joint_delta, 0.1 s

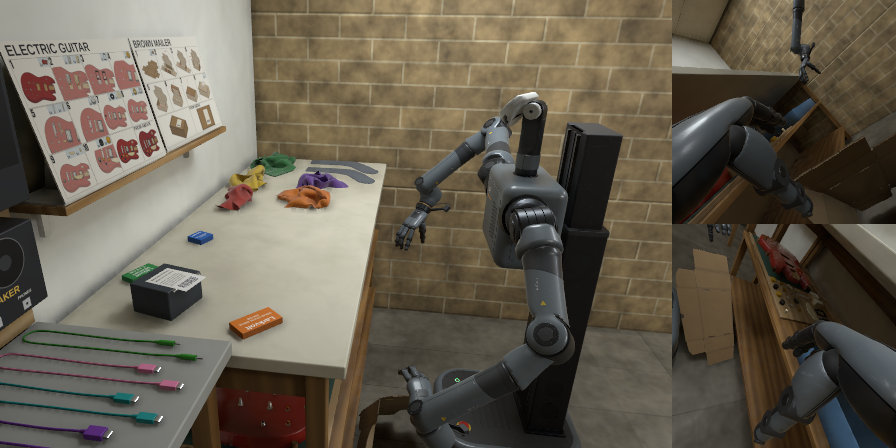R joints 55 119 -98 117 161 -32 -96, 335 -435 657, 3 5 -100, 64 76 6, 96, tips 17 -13 122, 29 106 124, 6 107 124, -18 107 121. L joints -10 54 -21 74 149 -77 -128, 327 286 505, 24 -68 -69, -15 68 -72, 96, tips 17 10 123, 29 -105 124, 6 -105 125, -18 -105 121. Torso joints 464. Base. Camera 409 1445 1465, 12 -92 -37, -99 -14 2

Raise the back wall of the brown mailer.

R500498499499501501498500t500500500i500500500m500500500r500500500 L518433514467438503505481t500487501i499512501m500511500r501512500 T501 B500500500
